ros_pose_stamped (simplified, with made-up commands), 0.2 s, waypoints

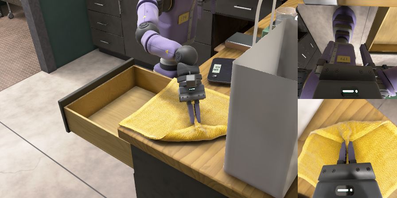R 527 -464 911, 51 -39 -76, -62 -78 -2, 4. L 227 -29 1019, 0 0 -100, 0 -100 0, 68. Camera 975 -1021 1478, -62 54 -57, 69 72 -7
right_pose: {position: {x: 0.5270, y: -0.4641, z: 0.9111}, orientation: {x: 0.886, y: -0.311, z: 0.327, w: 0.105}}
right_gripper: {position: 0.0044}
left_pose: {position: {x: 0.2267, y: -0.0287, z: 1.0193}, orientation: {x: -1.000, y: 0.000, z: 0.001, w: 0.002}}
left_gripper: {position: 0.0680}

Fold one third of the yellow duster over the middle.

right_pose: {position: {x: 0.5185, y: -0.4440, z: 0.9472}, orientation: {x: 0.872, y: -0.349, z: 0.333, w: 0.083}}
right_gripper: {position: 0.0000}
left_pose: {position: {x: 0.2250, y: -0.0291, z: 1.0198}, orientation: {x: -1.000, y: 0.000, z: 0.000, w: 0.001}}
